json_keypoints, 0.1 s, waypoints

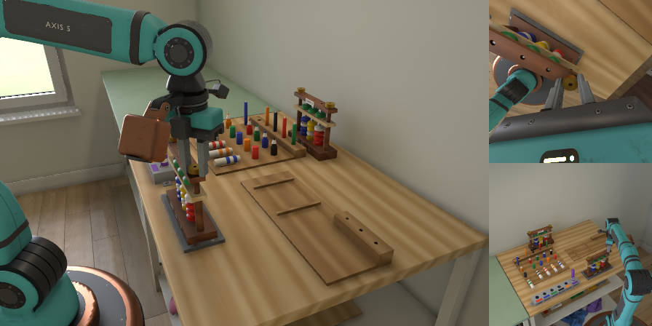R 399 -266 935, 0 0 -100, 52 -85 0, 27. Base. Camera 134 -838 1258, 49 74 -45, 83 -56 -1
{"arm": {"points": [398.7, -265.6, 1055.2, 386.3, -245.9, 935.2, 410.9, -285.9, 935.2]}, "base": [0.0, 0.0, 0.000]}

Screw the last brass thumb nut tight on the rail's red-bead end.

{"arm": {"points": [399.3, -265.7, 1056.2, 374.3, -250.3, 936.2, 424.3, -281.6, 936.3]}, "base": [0.0, -0.8, 0.000]}
